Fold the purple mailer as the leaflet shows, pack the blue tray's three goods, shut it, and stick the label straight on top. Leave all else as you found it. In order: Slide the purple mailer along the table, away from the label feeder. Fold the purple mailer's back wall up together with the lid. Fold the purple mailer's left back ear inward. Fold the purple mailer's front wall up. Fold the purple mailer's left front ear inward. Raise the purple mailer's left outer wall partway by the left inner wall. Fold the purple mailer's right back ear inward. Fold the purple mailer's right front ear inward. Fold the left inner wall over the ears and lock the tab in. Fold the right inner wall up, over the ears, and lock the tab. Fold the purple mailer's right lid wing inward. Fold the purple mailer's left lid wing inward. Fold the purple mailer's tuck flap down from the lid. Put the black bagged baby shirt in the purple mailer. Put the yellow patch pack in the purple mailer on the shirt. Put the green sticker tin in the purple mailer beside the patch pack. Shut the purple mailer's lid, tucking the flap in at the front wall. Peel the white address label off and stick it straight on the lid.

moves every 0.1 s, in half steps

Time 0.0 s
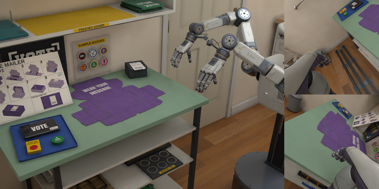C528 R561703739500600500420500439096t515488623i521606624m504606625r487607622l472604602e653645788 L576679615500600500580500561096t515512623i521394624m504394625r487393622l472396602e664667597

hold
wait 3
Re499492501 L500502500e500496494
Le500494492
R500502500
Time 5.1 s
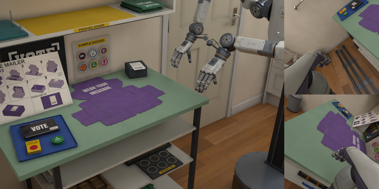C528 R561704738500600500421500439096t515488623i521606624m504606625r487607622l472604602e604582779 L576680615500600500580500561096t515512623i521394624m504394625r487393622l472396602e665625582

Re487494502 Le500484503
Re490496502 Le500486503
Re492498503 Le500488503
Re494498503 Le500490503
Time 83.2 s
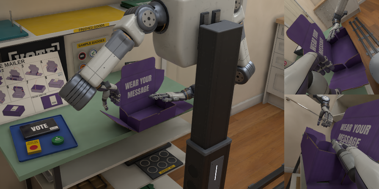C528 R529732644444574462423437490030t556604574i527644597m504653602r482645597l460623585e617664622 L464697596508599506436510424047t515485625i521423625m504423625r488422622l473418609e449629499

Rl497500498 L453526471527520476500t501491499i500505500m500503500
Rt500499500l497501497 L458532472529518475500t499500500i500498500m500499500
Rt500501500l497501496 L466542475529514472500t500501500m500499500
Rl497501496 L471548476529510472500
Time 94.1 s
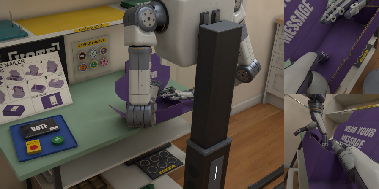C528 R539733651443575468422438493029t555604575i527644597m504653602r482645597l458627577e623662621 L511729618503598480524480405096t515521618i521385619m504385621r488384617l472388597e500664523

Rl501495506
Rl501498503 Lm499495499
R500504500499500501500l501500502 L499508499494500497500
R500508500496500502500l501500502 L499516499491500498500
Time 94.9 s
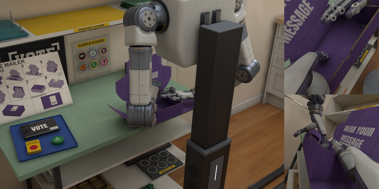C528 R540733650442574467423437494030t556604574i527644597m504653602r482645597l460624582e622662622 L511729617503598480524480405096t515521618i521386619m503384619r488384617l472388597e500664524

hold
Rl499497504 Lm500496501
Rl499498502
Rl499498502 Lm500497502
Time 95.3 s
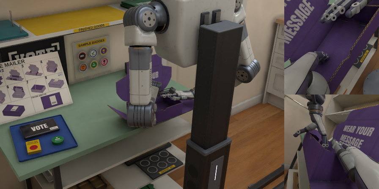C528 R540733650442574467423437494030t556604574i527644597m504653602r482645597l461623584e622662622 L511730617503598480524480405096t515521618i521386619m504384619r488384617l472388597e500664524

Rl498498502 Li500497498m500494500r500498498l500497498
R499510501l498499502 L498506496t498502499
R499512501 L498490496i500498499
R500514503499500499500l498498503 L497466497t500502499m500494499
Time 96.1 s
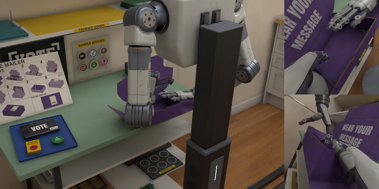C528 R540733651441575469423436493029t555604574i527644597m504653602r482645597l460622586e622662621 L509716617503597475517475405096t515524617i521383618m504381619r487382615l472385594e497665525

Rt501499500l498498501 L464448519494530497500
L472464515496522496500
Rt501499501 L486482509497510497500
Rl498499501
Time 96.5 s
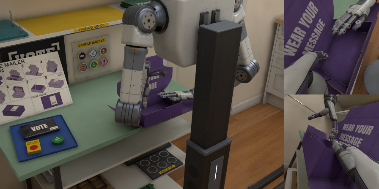C528 R539733651441575469423437493029t554605573i527644597m504653602r482645597l460622585e622662622 L503709619501596472503472404096t515524617i521383618m504382619r487382615l472385594e488665529

Rl498500501 L501500501500500500500
hold
Rl499498503
Rt502499502l499497503
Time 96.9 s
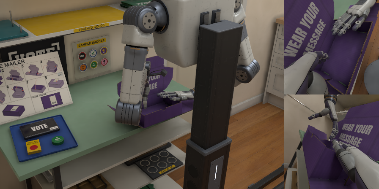C528 R540733651441575469423437493029t553605574i527644597m504653602r482645597l460624583e622662622 L504709619501596472503472404096t515524617i521383618m504382619r487382615l472385594e489665529

R500514497l499496504 L497500500500502500500t500498501i500504503m500505503r500503503l500504503
Rt503498502 L484488496503514500500t500488507i500511507m500512507r500510507l500511508
R499514499499500499500t505498501 L467474492506530500500i500512506m500512506r500511506
R499516499500500500500 L453464489507538498500i500515505m500512504r500513504l500510507
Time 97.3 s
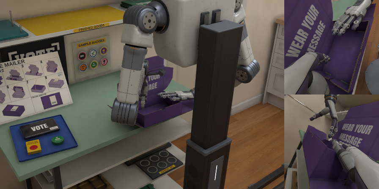C528 R540734651441575470423437493029t555604574i527644597m504653602r482645597l460622586e622662621 L501706618498597474493474404096t515515622i521391623m504392624r487390620l472394601e483664528

L451464488508540497500t500487503i500514502m500512501r500513501l500508505
R500516500500498500500t500499502 L451466488510540495500t500488502i500509500m500513500r500513500l500507504
Rt499499502 L450468489510540495500t500491501i500506499m500512500r500512500l501507503
L449474488511538494500t500497500i500508499m500512500r500513500l501510504
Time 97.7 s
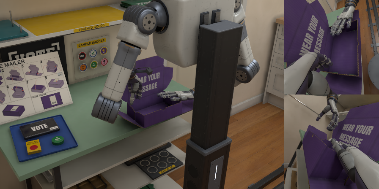C528 R539734651441575470423436491029t556604574i527644597m504653602r482645597l460622586e621662622 L491699616494598482466481408080t515502625i521408626m504407625r488407621l472403606e467658524

Rt502498502l499499501 L444480484514538491500t500490500i500510500m500512500r500513500l500509503
L443488480516536488500t500489500i500511500m500512500r500512500l500510502
L442494477519534485500t500490500i500505500m500505500r500505500
L442502474522530482500t500491500i500505500m500504500r500504500l500504500
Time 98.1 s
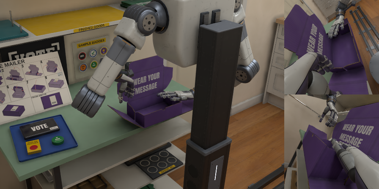C528 R539734651441575470423436491030t557604574i527644597m504653602r482645597l460622586e621662622 L480696612498600495442495419057t515492625i521419626m504421625r488421621l473416610e452646517

Rt502497502 L442506474520528481500t500499500i500502500l500505500
Rl499499501 L442512474522528479500t501486499i500510499m500506499
R500518497t502498502 L445516477523526478500t500497500i500502500m500501500
Rt502498502 L449524475526522475500t500497500
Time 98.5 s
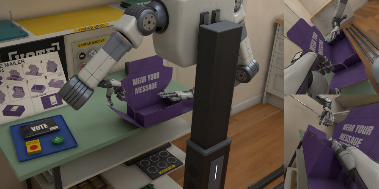C528 R539734652441575470423436491030t555604574i527644597m504653602r482645597l460623585e621662622 L470697608510599507429513430044t516483625i521425625m504424625r488422621l472420609e445635510

Rt503498502 L457532476527518473500
L465540476527512471500
Rt501498502 L469548477526510469500
Rt502498502l499498502 L474554478526506469500
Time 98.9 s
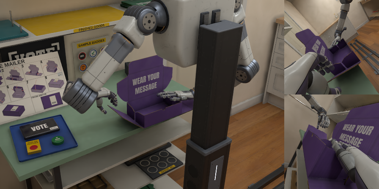C528 R539734652441575470423436491030t556604574i527644597m504653602r482645597l460623585e621662622 L462704603531592523428539443046t515484625i521423626m504423625r488423621l472420609e449639510

Rt501498502 L478556480526504469500
Rt503498502l499498503 L482558481524502468500
Rt501499502l499499502 L486556482524502468500
L508544500520500472500
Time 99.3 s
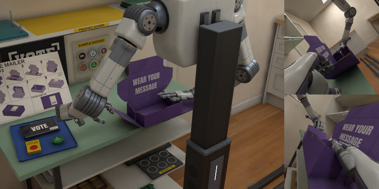C528 R539734651441575470423436491030t556604574i527644597m504653602r482645597l460623585e621662622 L458716598553575540440566456046t515484625i521423626m504423625r488423621l472420609e455650520

Rt501498502l499498502 L533530520513500480500
Rt502498502l499499501 L551522533509502484500
Rt502498502l499499501 L554518536509502487500
Rl499498502 L552504535508500488500
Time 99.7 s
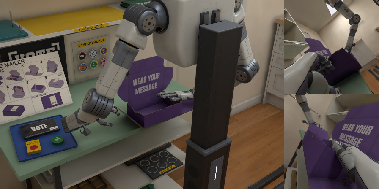C528 R539734651441575470423436491030t556604574i527644597m504653602r482645597l460624584e621662622 L467720604562563546449578463046t515484625i521423626m504423625r488423621l472421609e461657529

L548486533505500491500
Rt501498502 L545474533504500493500
Rl498498502 L544470535505500494500
Rt501498502 L542470534505500494500
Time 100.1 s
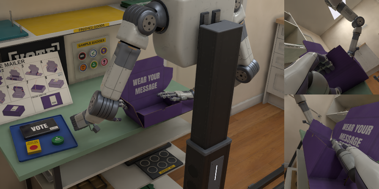C528 R539734651441575470423436491030t555604574i527644597m504653602r482645597l460623586e621662622 L477716610566557549454582466046t515484625i521423626m504423625r488423621l472421609e466659529

L540468531504500493500e512502490
Rt501498502 L537468528503500494500
Rt501499502 L534470525501500496500
Rt503498502 L531482523503500497500
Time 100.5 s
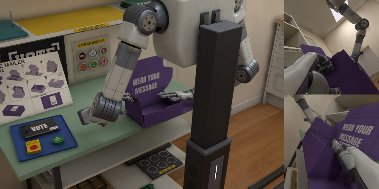C528 R539734652441575470423436491029t554604574i527644597m504653602r482645597l460623585e621663622 L485709616568554550457584468045t515484625i521424626m504423625r488423621l472421609e468660527

Rt503498502l499499501 L525496520
L522506517i500498500
L518508516
L513506512
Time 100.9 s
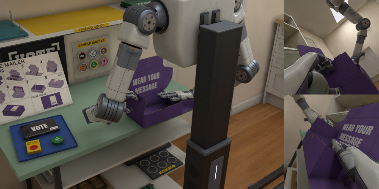C528 R539734651441575470423436491030t557604574i527644597m504653602r482645597l460623585e621663622 L489709619568553551457585469046t515484625i521424625m504423625r488423621l472421609e471661529

Li500498500
hold
hold
Rt500498502 L509514511495498506500
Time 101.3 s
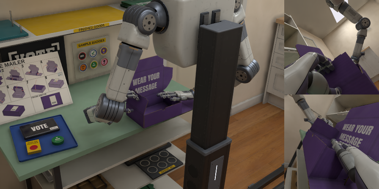C528 R539734651441575470423436491030t556604574i527644597m504653602r482645597l460623585e621663622 L490709619568553551457585469046t515484625i521424625m504423625r488423621l472421609e471661529

L519524518491498513500i501497500
Rt500498502l500498502 L522524517484500521500
Rt502498502 L519520515479500529500i500501500
Rt504498502 L513514512476500532500i500502500
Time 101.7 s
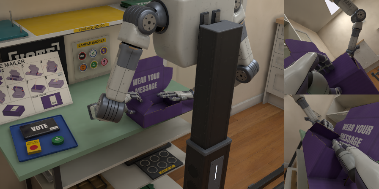C528 R539734652441575470423437491029t553604574i527644597m504653602r482645597l461622585e621663622 L493714622560566545447575461048t515484625i522421625m504421625r488423621l472421609e471661528

R501516496l499498502 L512510511476500532500m500502500e472482480
R503512494493500499500t502498502 L507506507481500523500m500503500e474484487
R501508493489500498500l499499501 L506506505488500516500
R501504493486500498500 L503506506492500512500t500499499
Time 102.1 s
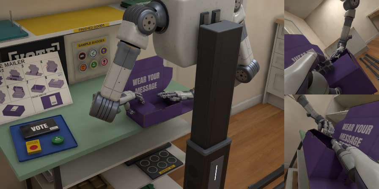C528 R539733651442575468423437493030t555603575i527644597m504653602r482645597l461623585e622662622 L494715623548580535435559452047t515484625i521422625m504422625r488423621l472421609e466658525

R501500493486500498500l498499502 L502506504493500510500
R503502494489500498500t501500500
Rt500501499 Lm499502500
R501508499t500501498l499496504 L500502503t499500500
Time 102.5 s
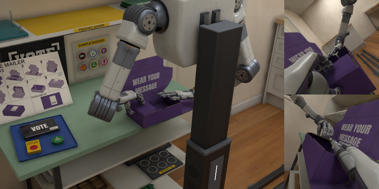C528 R540732650442574465422437496031t556603576i527644597m504653602r482645597l460625583e622662622 L495716623544584533433555451046t515484624i521422625m504422625r488423621l472421609e465657525

hold
Rt500501499 Lm500503500
Rl499498503
L500504503496500504500
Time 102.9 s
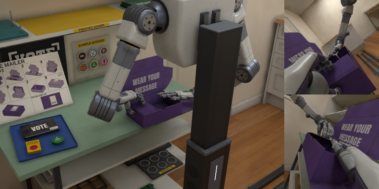C528 R540732650442574464422437496030t556604574i527644597m504653602r482645597l460623585e622662622 L495716623544584533433555451047t515484624i521422625m504423625r488423621l472421609e465657525

L503508506488500513500t500499501m500502500
Rl500497503 L506512505483500522500
Rl500496504 L507514507481500523500
L506514505481500523500
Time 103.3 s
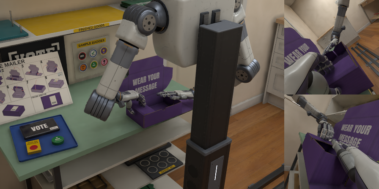C528 R539732650442574465423437496030t556604574i527644597m504653602r482645597l460624584e622662622 L495717623535590526428544447046t515484625i521422625m504424625r488423621l472421609e462656525

L506512508481500523500m500500501
L505514507483500522500
L506514505483500522500t501499499m500499501
L504514504484500521500
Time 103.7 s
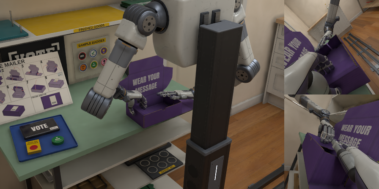C528 R539732650442574465423437495030t556604574i527644597m504653602r482645597l461623586e622662622 L496720624520597515422525442046t515484625i521422625m504424625r488423621l472421609e459656529

L506514505484500521500
Rl498498501 L504514504485500519500
L504514504485500519500
L502514504489500515500t500499500m501500500
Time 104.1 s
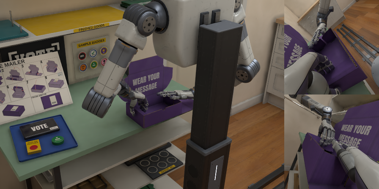C528 R539732650442574465423437495030t556604574i527644597m504653602r482645597l460623586e622662622 L496722624504600504420506440046t515484624i521423625m504423626r488423621l472421609e460657533

L502514504492500509500
Rl499498500 L500514503495500506500
L500514503495500506500m500501499
Rl499498500 L500514503496500507500
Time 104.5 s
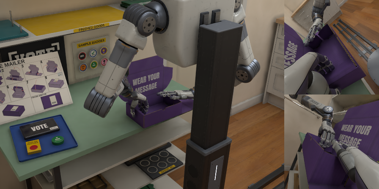C528 R539732650442574465423437495030t556604574i527644597m504653602r482645597l460623586e622662622 L496725624499600499420499440047t515484624i521423625m505422625r488423621l472421609e461658535

Rl498498500 L500514503496500507500
Rl498499499 L501514501495500506500
Rl498499498 L500512503496500504500i499500500
Rl499500498 Lm499501500
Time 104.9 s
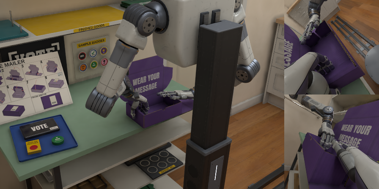C528 R540732650442574465422437495030t556604574i527644597m504653602r482645597l460624584e622662622 L496727624495600496420494440047t515484624i521422625m504423625r488423621l472421609e462659537

Rl499500497 Li499501500
Rl500500499 L500500500t499499501i500501500m499500501
Lt499498501
Rt499500500l500499502
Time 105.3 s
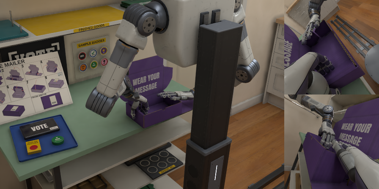C528 R540733650443573464422438497030t556604574i527644597m504653602r482645597l459624582e622662622 L496727624494600496420493441047t515484625i521423625m503423625r488423621l472421609e462659537

Lr500501500
Rl500498502 Lt501484497i500508499m501505499r500506500l500506500
Rl500498503 L497504500499500501500t503470492i500515498m501509498
Rt499500501 L496504499497500503500t504461487i500520496m501511497
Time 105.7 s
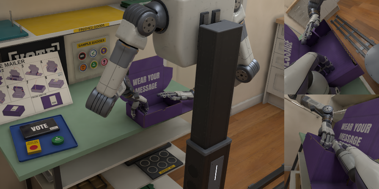C528 R540733650443573463422438497029t555604574i527644597m504653602r482645597l460623583e622662622 L496728624494600496420493440035t515477624i521428625m504426625r488427621l472425610e462659537

L497504500497500503500t503468488
Rl499498503 L499502501497500503500t502477490i499518494m500509498r500506500l500506500
Rt501500500 L499500501t501486495i499517494m500508499r500508500l500508500
Rt501500500 L497500500499500501500i499517494m500507499r500508500l500508500
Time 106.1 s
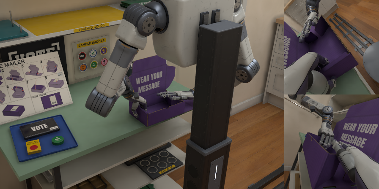C528 R540733650442573464422437497030t555604575i527644597m504653602r482645597l460623583e622662622 L495728624492600494420490441005t516457619i520438623m504436623r488433621l472431610e462659537

Rl500498503 L496502499497500503500t501484494i500518494m500507499r500505500l500505500
Rt501500500l500499502 L494502497t501483493i500519493m500508498r500504500l500504500
Rt499500500 L494502497497500503500t501482492i499520493m500509497r500505498l500503500
Rl499497503 L493502496497500503500t501480491m500509497r500505498l500503500
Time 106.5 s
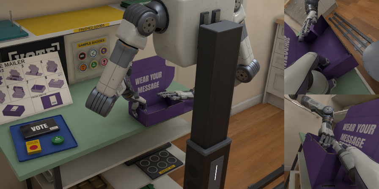C528 R540733650442573464422437496030t556603575i527644597m504653602r482645597l460624583e622662622 L494728623491599493420488441005t516458621i521439624m504438624r487438622l472437610e462659537

Rt497501500l499496504 L493504496497500503500i499520492m500509497l500503500
Rt498501500l499496504 L493502496504500496500t502478490i501520492m501510497
Rt498501500 L491504495513500482500i500521491m501510496l500502500
Rt502499500 L491504492519500474500
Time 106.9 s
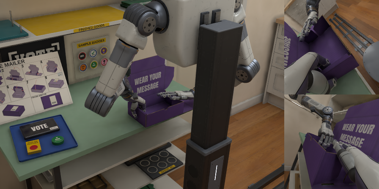C528 R540733650442573464422437496029t554605575i527644597m504653602r482645597l460622585e622662622 L494728623495600496420493441004t516459621i521440624m504439624r487439621l472440610e461658536

L488504492521500471500t502477489m500511495l501504499
Rt503499500 L487504493523500469500
L488504495523498469500
L487504496523498469500
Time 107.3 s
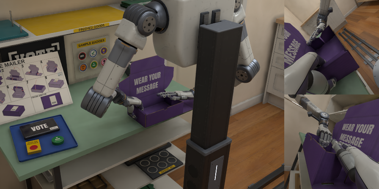C528 R540733650442573464422437496030t557603575i527644597m504653602r482645597l460622585e622662622 L493729622516598511420519443003t514458621i516441624m503440624r487439621l471438610e459656531

L487504496523498469500t503479491i504521491
Rt501500499 L487504496524496468500
L487506496525494466500
Rt500500499 L489506498520494472500t502475489i502518492r500501500l500505499
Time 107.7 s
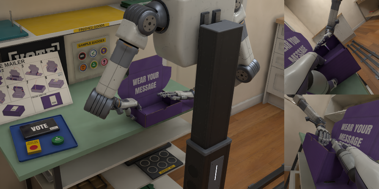C528 R540733650442573464422437497030t557604574i527644597m504653602r482645597l459622585e622662622 L493728622532592522425539447004t515461622i518442624m504443624r487441620l472438610e462657529

Rt499500500l500498503 L491508498513494482500i502514494m501506496r500501500l499504499
L493510499503494497500t504468484i502513495m501504498r500501500l501504499
L494510500493494510500
Rt502499501l501498503 L499512501485496519500
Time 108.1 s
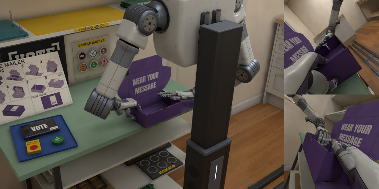C528 R540732650443573464422437496030t556604574i527644597m504653602r482645597l460623585e622662622 L492728622531592523425538446004t517461622i521442624m505442624r487441620l474437609e461657529

L501512501481496523500t502472486i499516494m500507497r501503499l499503500
Rt500500501 L504514504478498526500t502474487i498518493m500509496r501504499
Rt498501501 L506514505479498529500
Rl500498502 L506516505476498532500
